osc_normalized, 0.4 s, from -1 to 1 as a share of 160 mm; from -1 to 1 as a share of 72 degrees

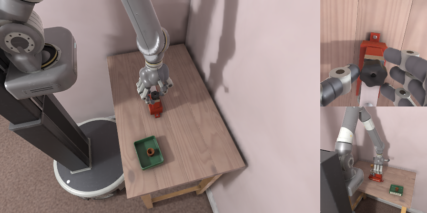R 444 -100 139, 0 0 -100, -100 -8 0, 44, tips 0 -33 176, 30 22 176, 0 35 179, -30 22 176. Camera 342 -594 798, 14 54 -83, 97 -25 0

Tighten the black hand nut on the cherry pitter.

[-0.005, 0.000, 0.002, -0.002, 0.001, 0.635, 0.52, 0.000, 0.038, 0.001, 0.000, -0.032, 0.009, 0.000, -0.048, -0.006, 0.000, -0.032, 0.009]
